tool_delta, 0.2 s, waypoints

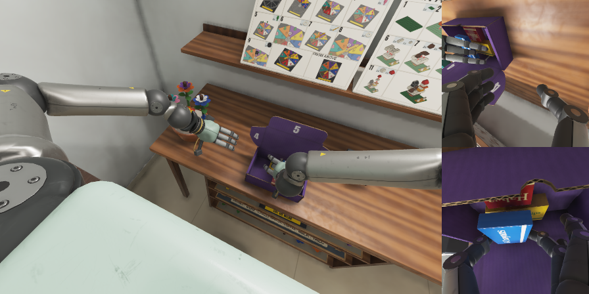R 265 663 362, 29 74 61, -89 -3 46, 50, tips 0 -43 145, 23 77 145, 0 24 147, -23 77 146. L 18 577 444, 64 75 17, -68 45 58, 69, tips 0 44 145, 23 -42 146, 0 -42 147, -23 -43 147. Base. Camera 1500, 0 81 58, 100 0 0

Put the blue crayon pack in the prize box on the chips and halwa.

R510499517499500500485t500513498i500500500m500481493r500500500 L500500499500500500501t500500500i500500500m500500500r500500500 B500500500
